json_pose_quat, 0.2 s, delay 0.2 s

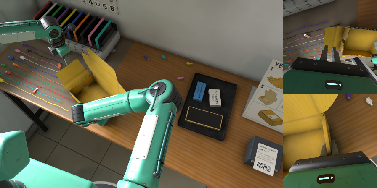R 506 30 25, 52 -27 -81, -46 -89 0, 10. L 643 300 162, 0 0 -100, -50 -87 0, 15. Base. Camera 94 -314 1044, 47 20 -86, 34 -94 -4
{"right": {"position": [0.506, 0.030, 0.025], "rotation": [0.072, 0.924, -0.227, 0.299], "gripper": 0.010}, "left": {"position": [0.643, 0.300, 0.162], "rotation": [0.001, 0.966, -0.259, -0.002], "gripper": 0.015}, "base": [0.000, 0.000, 0.000]}

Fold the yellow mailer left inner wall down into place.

{"right": {"position": [0.508, 0.028, 0.020], "rotation": [0.077, 0.919, -0.228, 0.312], "gripper": 0.008}, "left": {"position": [0.646, 0.305, 0.161], "rotation": [0.000, 0.971, -0.241, -0.003]}}
